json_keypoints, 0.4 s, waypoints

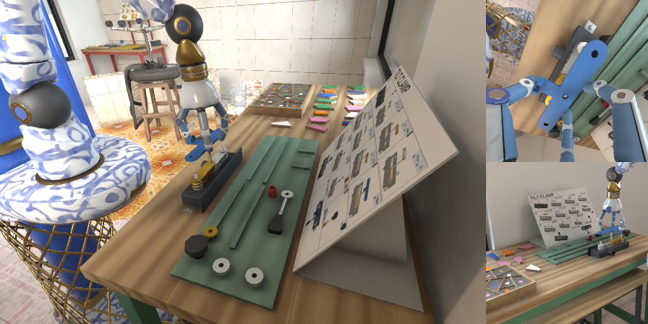R 407 130 972, 7 -1 -100, 100 0 7, 69, tips 0 -56 146, 31 19 146, -30 18 146. Base. Camera 704 -356 1246, -34 79 -52, 93 36 -6
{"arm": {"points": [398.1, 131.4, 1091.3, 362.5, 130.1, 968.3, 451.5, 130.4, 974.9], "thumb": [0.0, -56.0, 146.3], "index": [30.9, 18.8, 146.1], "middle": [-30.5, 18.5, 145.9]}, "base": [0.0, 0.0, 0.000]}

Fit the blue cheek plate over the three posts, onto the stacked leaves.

{"arm": {"points": [396.5, 131.9, 1077.6, 368.5, 130.6, 955.2, 442.3, 130.9, 960.6], "thumb": [0.0, -40.9, 145.6], "index": [28.9, 9.6, 144.8], "middle": [-29.1, 8.5, 144.5]}, "base": [0.1, -0.1, 0.000]}
